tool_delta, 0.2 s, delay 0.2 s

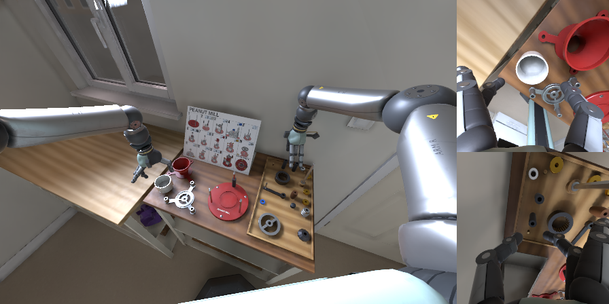R 314 556 547, 0 100 0, -3 0 -100, 34, tips 0 -26 145, 23 99 132, 0 25 147, -23 103 129. L -327 575 431, 1 100 1, 95 -1 31, 96, tips 0 58 145, 23 -99 132, 0 -56 146, -23 -102 129. Base. Camera 694, 0 71 70, 100 0 0

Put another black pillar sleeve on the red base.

R501499529501500501501t500500500i500504496m500500500r500500500 L500500500500500500499t500500500i500496496m500500500r500499500 B500500500
